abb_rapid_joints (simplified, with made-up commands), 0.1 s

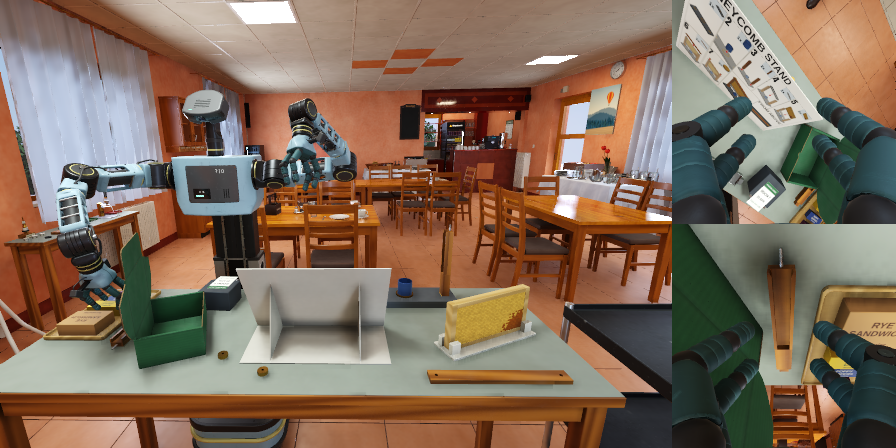R joints 96 28 -124 72 -62 78 -56, 479 -196 144, -34 -1 -94, 2 -100 0, 46, tips 19 -31 131, 19 31 131, -19 31 131, -19 -31 131. L joints 122 86 -83 116 -84 102 -9, 424 382 485, 44 -1 -90, 70 -63 34, 51, tips 18 34 131, 19 -34 131, -19 -33 131, -19 34 131. Torso joints 810. Base. Camera 1355 505 590, -97 -3 -24, -2 100 -2
T_ROB_R: MoveAbsJ [95.8,27.9,-124.3,72.2,-61.7,78.4,-56.4], v10, fine, tool0;
T_ROB_R: g_MoveTo 46.4;
T_ROB_R: Set_thumb [18.6,-31.2,131.1];
T_ROB_R: Set_index [18.6,31.4,131.2];
T_ROB_R: Set_middle [-18.6,31.4,131.2];
T_ROB_R: Set_ring [-18.6,-31.4,131.2];
T_ROB_L: MoveAbsJ [122.4,85.9,-82.9,115.6,-83.6,101.5,-8.8], v10, fine, tool0;
T_ROB_L: g_MoveTo 51.3;
T_ROB_L: Set_thumb [18.5,34.0,131.3];
T_ROB_L: Set_index [18.6,-33.6,131.4];
T_ROB_L: Set_middle [-18.6,-33.4,131.4];
T_ROB_L: Set_ring [-18.6,33.9,131.4];
Set_torso [809.9];
Set_base [0.0,0.0,0.0];

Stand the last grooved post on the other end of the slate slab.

T_ROB_R: MoveAbsJ [89.3,25.5,-124.8,67.3,-63.6,73.8,-58.1], v300, fine, tool0;
T_ROB_R: g_MoveTo 46.7;
T_ROB_R: Set_thumb [18.6,-31.3,131.1];
T_ROB_R: Set_index [18.6,31.6,131.2];
T_ROB_R: Set_middle [-18.6,31.6,131.2];
T_ROB_R: Set_ring [-18.6,-31.6,131.2];
T_ROB_L: MoveAbsJ [122.4,86.0,-82.9,115.6,-83.6,101.5,-8.8], v10, fine, tool0;
T_ROB_L: Set_index [18.6,-33.5,131.5];
T_ROB_L: Set_middle [-18.6,-33.3,131.5];
T_ROB_L: Set_ring [-18.6,33.8,131.5];
Set_base [-0.1,0.0,0.0];
